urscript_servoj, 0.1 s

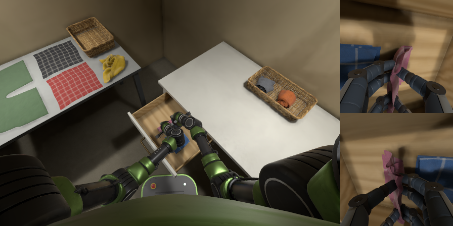R joints -13 -3 79 49 -30 125, 511 -54 741, 20 24 -95, -78 -55 -30, 0, tips 0 -6 142, 12 9 145, -12 7 145. L joints -46 4 71 -61 -71 -78, 467 9 741, 30 11 -95, 78 55 31, 0, tips 0 8 142, 12 -10 145, -12 -9 145. Torso joints 687. Base. Head -3 62. Camera 97 -4 1674, 47 -2 -88, -5 -100 0
servoj([-0.2225, -0.0578, 1.3825, 0.8546, -0.5315, 2.1870]) # right
rq_move(255) # right
set_thumb([0.000, -0.006, 0.142]) # right
set_index([0.012, 0.009, 0.145]) # right
set_middle([-0.012, 0.007, 0.145]) # right
servoj([-0.8074, 0.0647, 1.2380, -1.0676, -1.2473, -1.3591]) # left
rq_move(255) # left
set_thumb([0.000, 0.008, 0.142]) # left
set_index([0.012, -0.010, 0.145]) # left
set_middle([-0.012, -0.009, 0.145]) # left
set_torso([0.687])
set_base([0.000, 0.000, 0.0000])
set_head([-0.0522, 1.0822])

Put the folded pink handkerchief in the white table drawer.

servoj([-0.1854, -0.1207, 1.4109, 0.9826, -0.5237, 2.0402]) # right
rq_move(254) # right
set_thumb([0.000, 0.003, 0.138]) # right
set_index([0.012, 0.001, 0.142]) # right
set_middle([-0.012, 0.000, 0.142]) # right
servoj([-0.8809, 0.0680, 1.2043, -1.0875, -1.3016, -1.2934]) # left
set_thumb([0.000, 0.000, 0.139]) # left
set_index([0.012, -0.002, 0.143]) # left
set_middle([-0.012, -0.001, 0.141]) # left
set_base([0.000, 0.000, 0.0001])
